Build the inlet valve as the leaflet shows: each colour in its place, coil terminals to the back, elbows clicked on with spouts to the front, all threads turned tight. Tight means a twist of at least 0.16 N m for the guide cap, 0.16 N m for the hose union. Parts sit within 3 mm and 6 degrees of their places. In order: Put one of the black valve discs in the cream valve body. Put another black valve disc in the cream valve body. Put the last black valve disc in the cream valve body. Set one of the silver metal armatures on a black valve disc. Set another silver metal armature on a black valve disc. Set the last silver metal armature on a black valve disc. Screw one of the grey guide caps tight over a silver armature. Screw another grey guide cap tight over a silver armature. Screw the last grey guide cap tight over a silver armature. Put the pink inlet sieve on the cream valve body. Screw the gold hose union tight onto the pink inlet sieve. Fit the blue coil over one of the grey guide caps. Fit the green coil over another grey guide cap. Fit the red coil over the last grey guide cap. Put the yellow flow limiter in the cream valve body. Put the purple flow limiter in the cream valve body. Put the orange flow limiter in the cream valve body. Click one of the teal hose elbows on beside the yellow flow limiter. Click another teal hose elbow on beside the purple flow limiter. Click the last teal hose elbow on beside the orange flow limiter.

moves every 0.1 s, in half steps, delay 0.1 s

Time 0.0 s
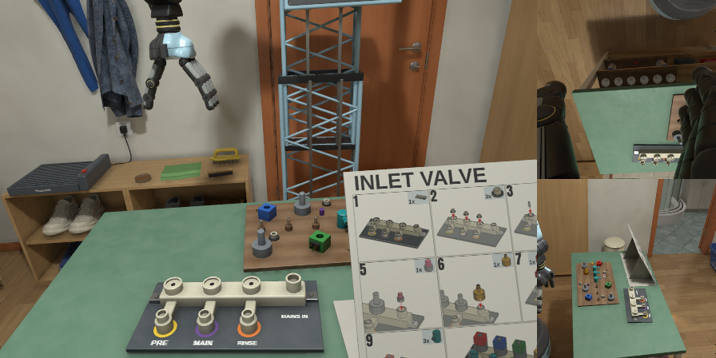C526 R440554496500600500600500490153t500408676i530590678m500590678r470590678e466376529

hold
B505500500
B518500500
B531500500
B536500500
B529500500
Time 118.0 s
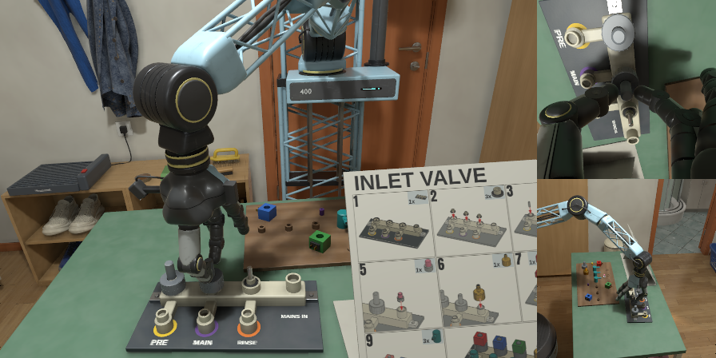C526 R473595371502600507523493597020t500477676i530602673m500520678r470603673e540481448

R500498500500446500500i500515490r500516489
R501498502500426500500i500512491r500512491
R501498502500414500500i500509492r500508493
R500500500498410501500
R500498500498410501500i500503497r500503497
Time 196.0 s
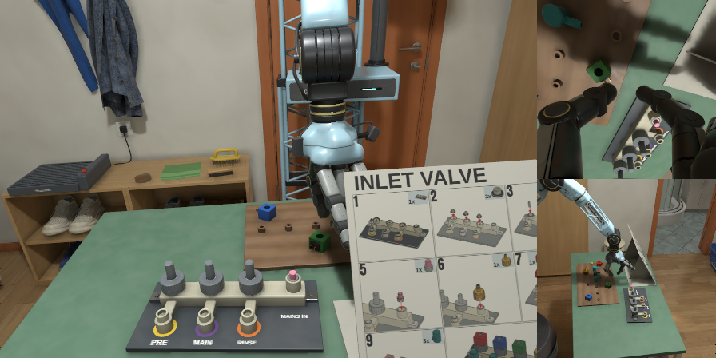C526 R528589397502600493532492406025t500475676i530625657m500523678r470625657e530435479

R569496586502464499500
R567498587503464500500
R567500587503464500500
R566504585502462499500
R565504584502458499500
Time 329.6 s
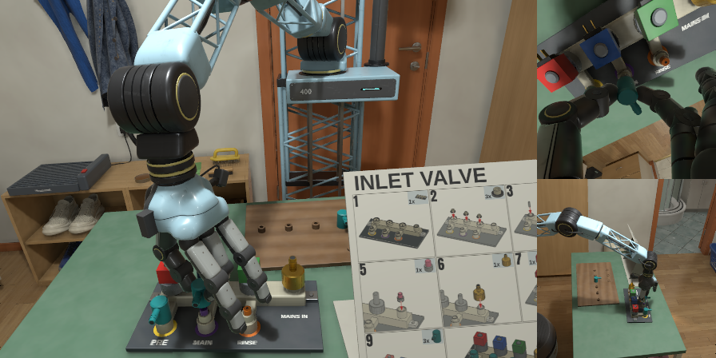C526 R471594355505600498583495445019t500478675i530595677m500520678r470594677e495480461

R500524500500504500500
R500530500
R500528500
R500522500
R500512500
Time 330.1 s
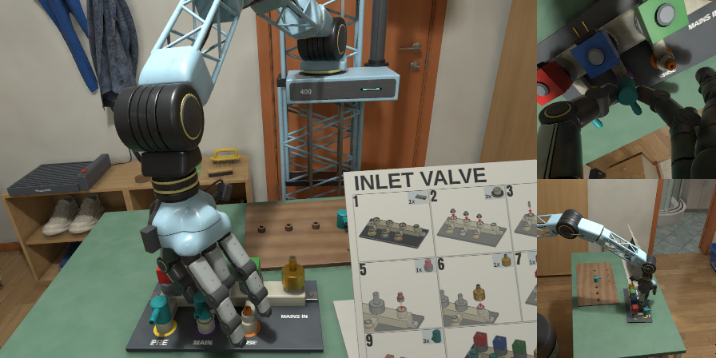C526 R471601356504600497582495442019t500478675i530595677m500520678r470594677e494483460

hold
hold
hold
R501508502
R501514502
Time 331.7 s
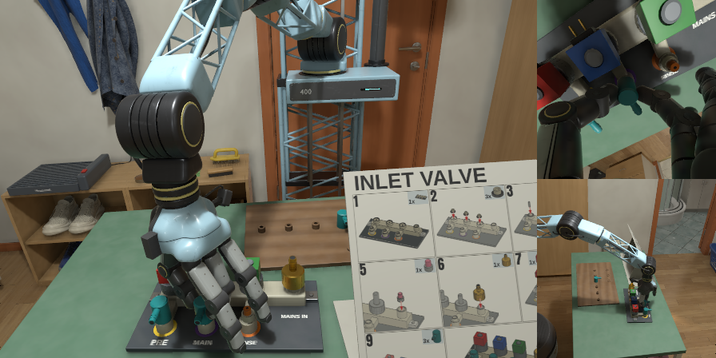C526 R471602355505600497582494442019t500479674i530595677m500521677r470594677e494484459

R501492502
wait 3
Rt500518493m500471488
Rt500501500m500499500
Rt500499500m500501500
hold
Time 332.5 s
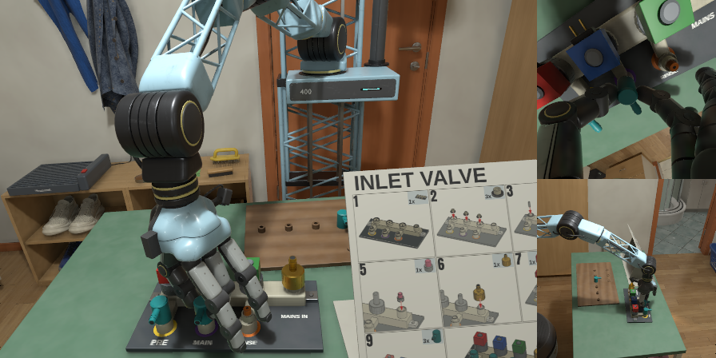C526 R471602355505600497582495443022t500477675i530595677m500522678r470594677e494484459

Rt500500499m500499499
Rt500500499m500499499
Rt500496499i500502499m500503499r500502499
Rt500492500i500516491m500507499r500516491
Rt500491501i500517491m500507500r500520488
Rt500495501i500516490m500504501r500520488
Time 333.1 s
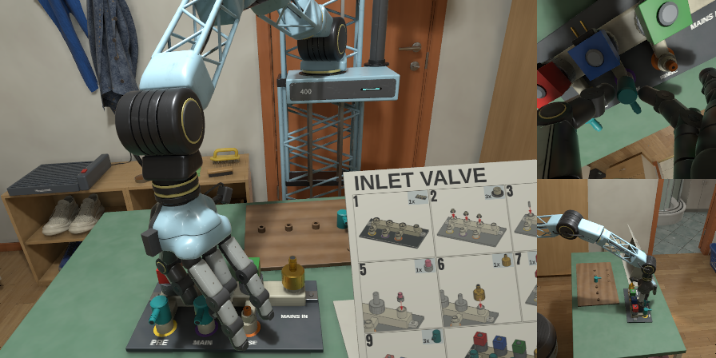C526 R471601356504600497582495443033t500471675i530603673m500527677r470603672e494484460

R501484502i500516489r500514490
R501458502i500513490r500511492
R511436511i500509492r500507494
R533432533500498500500
R554442554i500504496e509404544
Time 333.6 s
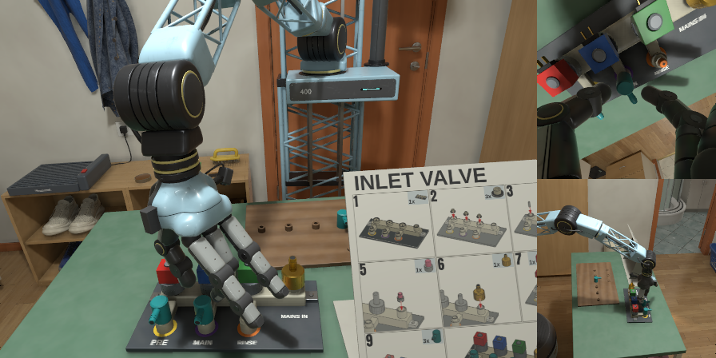C526 R473592357504600497582495443039t500468675i530621660m500530678r470623658e495478462

R568460569502496499500i500503497r500501499e514406547
R574480576502496499500i500503497
R578492578502496499500i500503497
R580496580502496499500i500503497
R578502578i500503497
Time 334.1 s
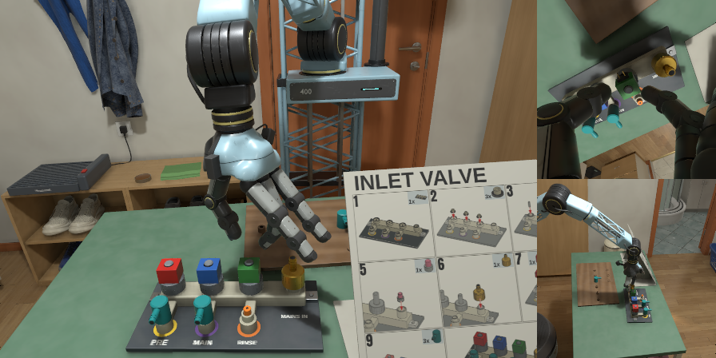C526 R492584377504600497584494445039t500468675i530618663m500530678r470624657e500453474

R578506578502496499500
R578510578i500504497
R578512578502498499500
R577514577502498499500
R577514577502496499500i500505496
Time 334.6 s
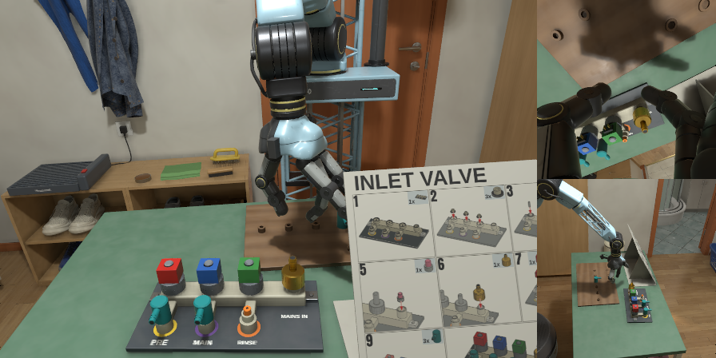C526 R513587398505600496585494447039t500468675i530619662m500530678r470624657e509438483

R576516578i500505496
R576520578503496500500i500504496
R576524575503496500500
R569526566502496499500i500503497
R553526552502496499500i500503497
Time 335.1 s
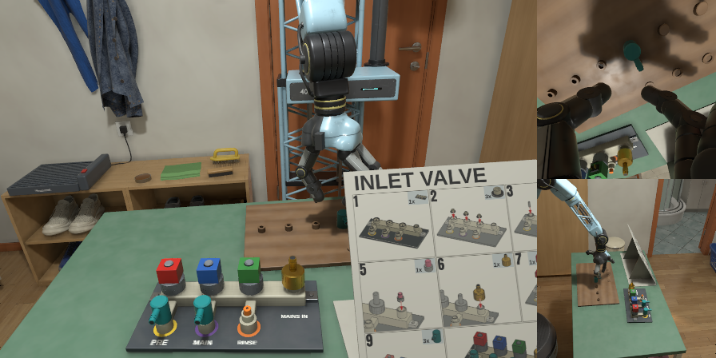C526 R534592419504600497587495450039t500468675i530621660m500530678r470624657e520429488

R533520533
R514510515500498500500
hold
Ri500503497
hold
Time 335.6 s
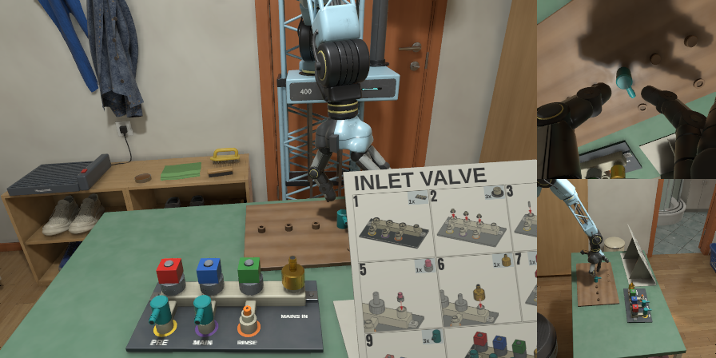C526 R540595425505600497588495452039t500468675i530621661m500530678r470624657e525428488

R499508498
R496524498i500503497
R496538498
R500544500i500503497
R501538502i500503497
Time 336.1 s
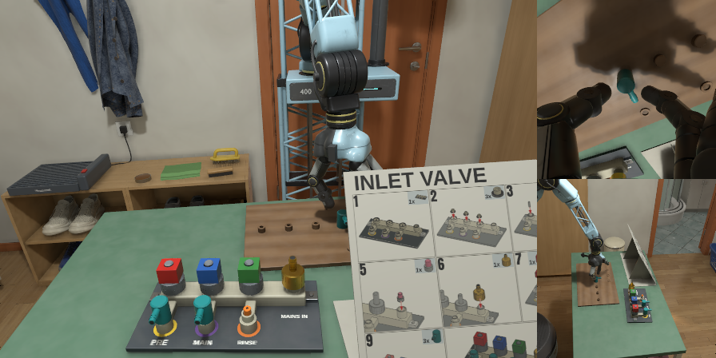C526 R539601424505600498588495452039t500468675i530619662m500530678r470624657e524431484

R500528500i500503497
R500518500i500503497
Ri500504497
hold
hold
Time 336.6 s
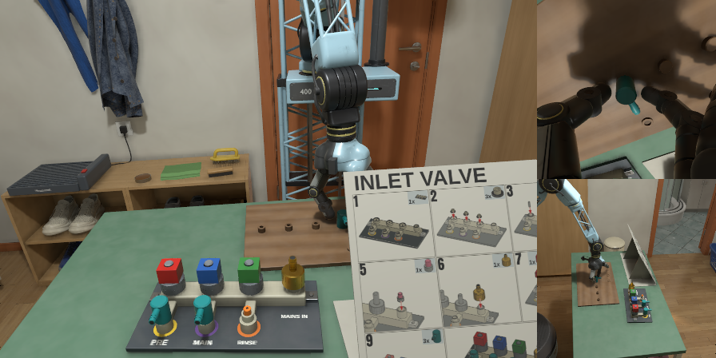C526 R539607424505600498588495452039t500468675i530617664m500530678r470624657e524435480

Rt500503501i500506494m500496500
R498500501t500504501i500505495m500495500
Rt500505500m500494500
Rt500506500m500494500
Rt500506500m500495500
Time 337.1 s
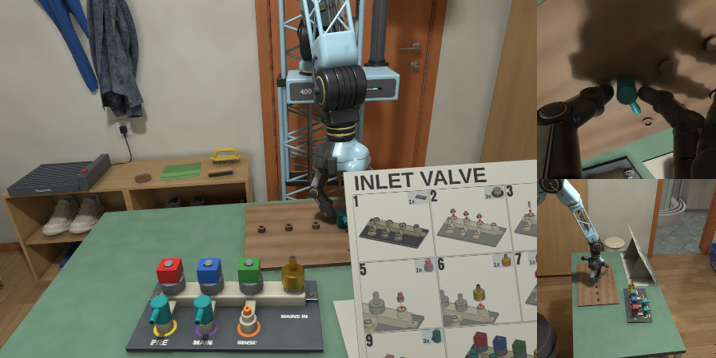C526 R539607424505600498588495452030t500472676i530620661m500525678r470624657e524435480

Rt500506500m500494500
Rt500501500m500499500
Rt500513495i500503497m500479491r500497503
Rt500526488i500499500m500460479r500493506
Rt500536480i500496503m500448466r500493506
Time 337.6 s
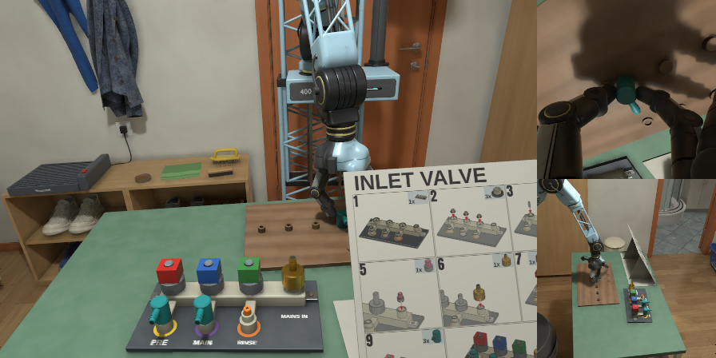C526 R539607424505600498588495452021t500476676i530619662m500520678r470624658e524435480

R499490498t500535481i500495504m500450467r500492506
R498470497t500535482i500496503m500449468r500492506
R485454481i500497502m500449467r500492506
R467446457500502500500r500492505
R454450437502504499500i500499501r500492505
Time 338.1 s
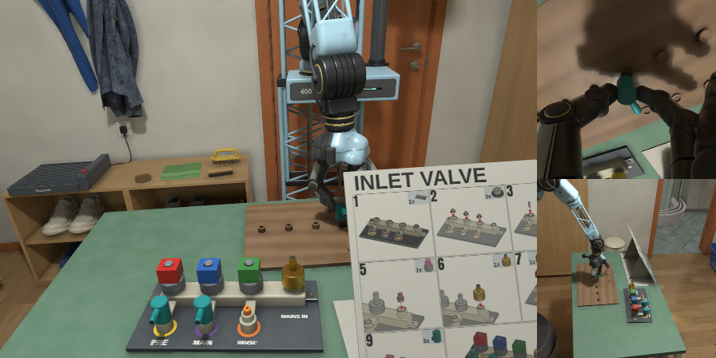C526 R537600422504600497588495452019t500478675i530608670m500520677r470611668e523432483

R447456425r500492505
R443460423500504500500r500492504
R443464420
R440468420
R439472418500502500500r500495502
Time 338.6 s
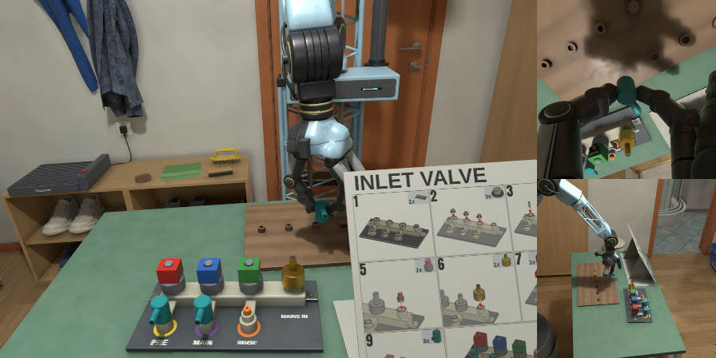C526 R523588401505600498586495449019t500478675i530608670m500520677r470599674e515435484

R439476418
R441478417498502501500
R441482417498504501500
R439488418
R438496417497502500500
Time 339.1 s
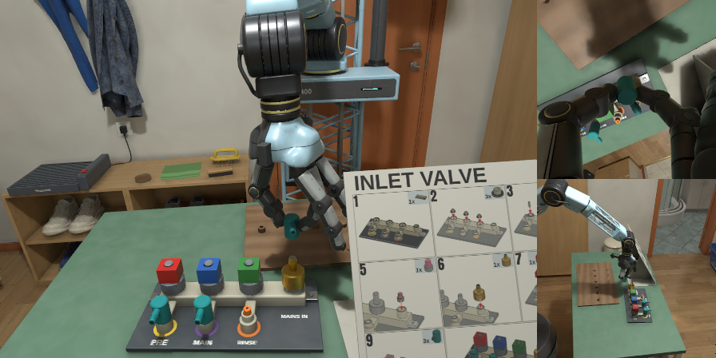C526 R506582379505600498585495447019t500478675i530608670m500520677r470595676e508445476

R438502417497504500500
R440516420
R447536425498504501500
R459552441
R476556466498502501500
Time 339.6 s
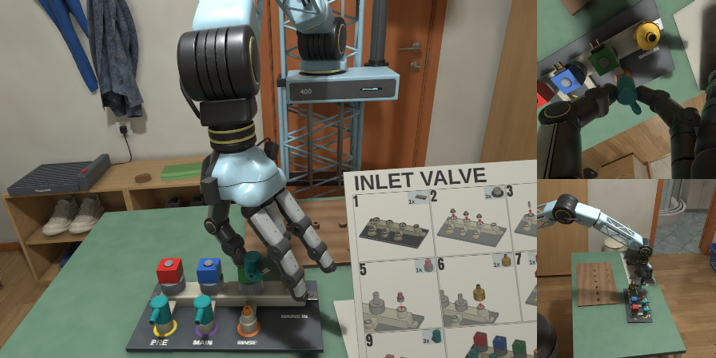C526 R490587357505600498583495445019t500478675i530608670m500520677r470595676e502466464

R492542486
R499520496
hold
hold
hold
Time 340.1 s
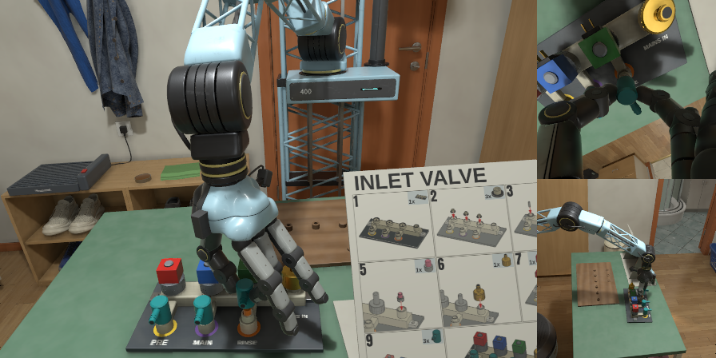C526 R488595354505600498583495445019t500478675i530608670m500520677r470595676e501476460

hold
R500508500500502500500
R500516500500506500500
R500526500
R500530500
R500528500
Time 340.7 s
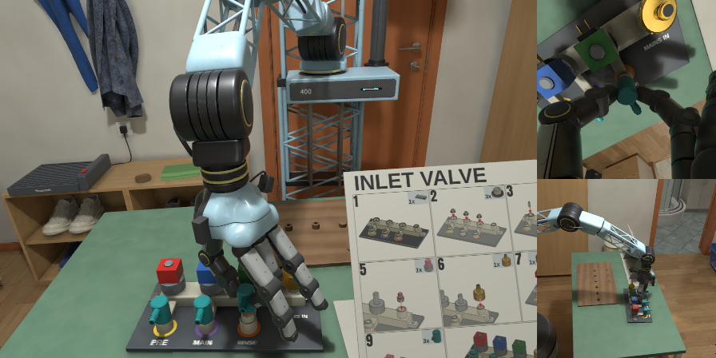C526 R488598354505600497582495442019t500478675i530608670m500520677r470595676e502477459

R500522500
R501512502
hold
hold
R500508500
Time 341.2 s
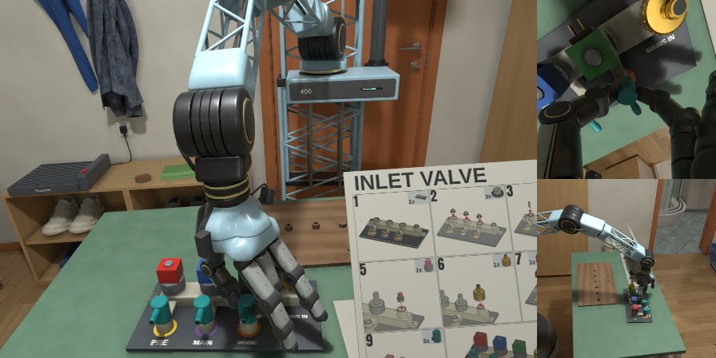C526 R488602354505600497582495442019t500478675i530608670m500520677r470595676e501480458

R501514502
R501520502
R501524502
R501526502
R501528502
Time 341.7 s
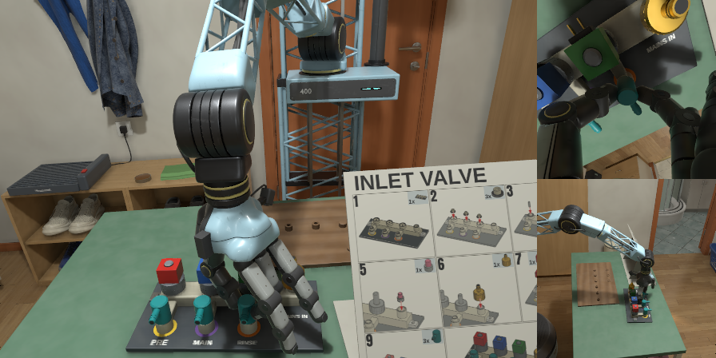C526 R488603354505600497582494442019t500478674i530608670m500520677r470595676e501480458

hold
hold
R501516502
R502506503
R501500502
R501494502
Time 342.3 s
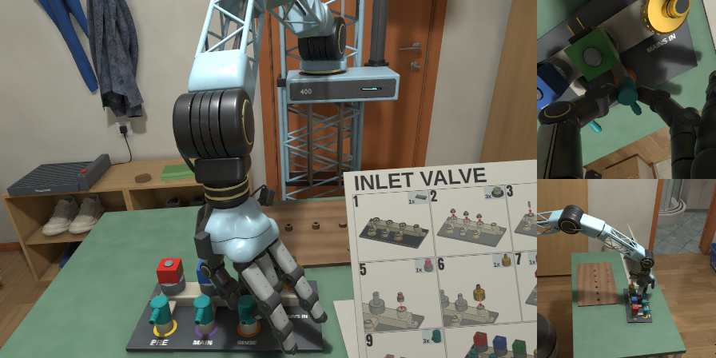C526 R488603354505600497582494442019t500478675i530608670m500520677r470595676e501480458

R501492502
R501492502
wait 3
R501490502t500518492m500471487
Rt500500499m500499500
R501490502t500499500m500501500
hold
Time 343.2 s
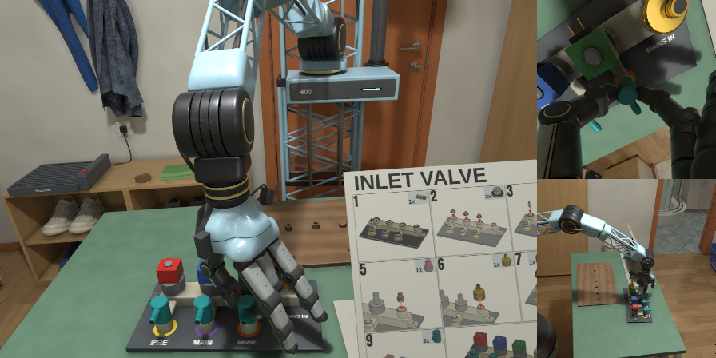C526 R488602354505600497582494442021t500477675i530608670m500520678r470595676e501480458

Rt500500499
R500496500t500500499m500500499
R500478500t500496500i500501499m500504500r500502499
R500458503t500490501i500508494m500510500r500515492
R491438512t500486501i500509493m500513500r500517491
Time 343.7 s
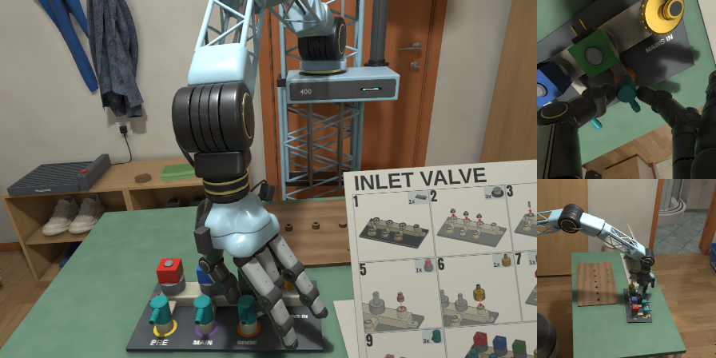C526 R488600354505600497582495442026t500474675i530608670m500523678r470595676e502478459

R483426521t500486501i500511491m500512500r500516490
R473420531t500489500i500510492m500510500r500515489
R468424540t500494500r500513490
R463428547i500505496
R461432548r500505496
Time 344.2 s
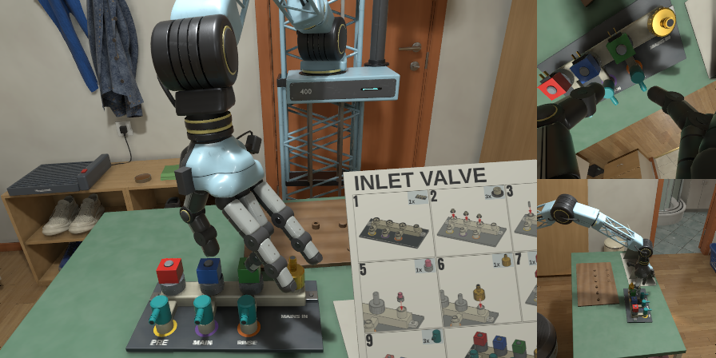C526 R483581361505600497582494442058t500458676i530623659m500539678r470620661e500464467

R465448543
R471468535
R483488521
hold
hold
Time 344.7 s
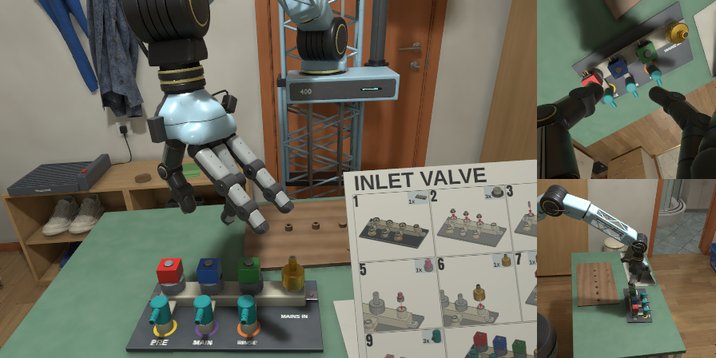C526 R475569371505600497582494442060t500458676i530624657m500540678r470624657e496453476

hold
hold
hold
hold
hold
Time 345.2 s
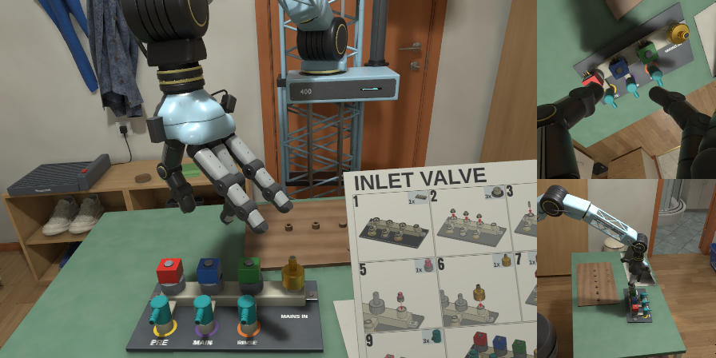C526 R475569371505600497582494442060t500458676i530624657m500540678r470624657e496453476

hold
hold
hold
hold
hold
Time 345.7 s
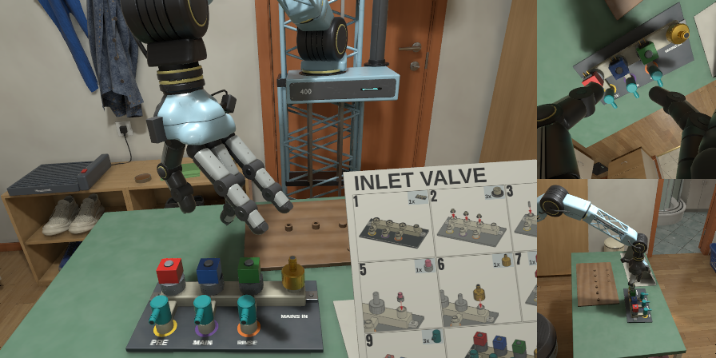C526 R475569371505600497582495442060t500458676i530624657m500540678r470624657e496453476

done
